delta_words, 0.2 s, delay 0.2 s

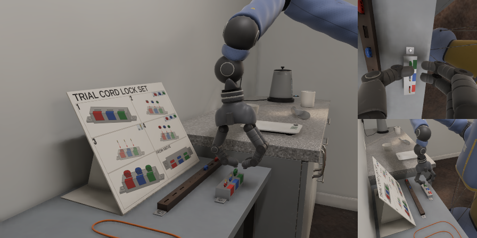R 173 277 792, 15 98 -8, 88 -17 -45, 13, tips 0 -18 159, 15 17 160, -15 17 160. Camera 334, 0 18 98, 100 -1 0

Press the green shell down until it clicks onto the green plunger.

R right 10 down 4 near 5 tipaway 0 close 1t500500500i500499500m500499500
